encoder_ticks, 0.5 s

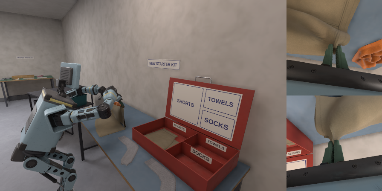R joints 130 37 -76 95 70 -90 55, 637 -191 1080, 57 0 -82, -1 100 0, 3. L joints 132 33 -93 85 82 -80 54, 650 179 984, 38 -1 -92, 1 100 -1, 10. Torso joints 364. Base. Camera -42 -1450 1561, 58 77 -26, 80 -60 1
3523,2468,1181,3127,2845,1029,2671,3,3546,2420,984,3021,2979,1142,2658,10,364,0,0,2048

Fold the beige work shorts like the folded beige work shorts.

3520,2423,1176,3017,2834,1059,2610,0,3529,2365,994,2891,2980,1155,2584,5,364,-36,0,2048
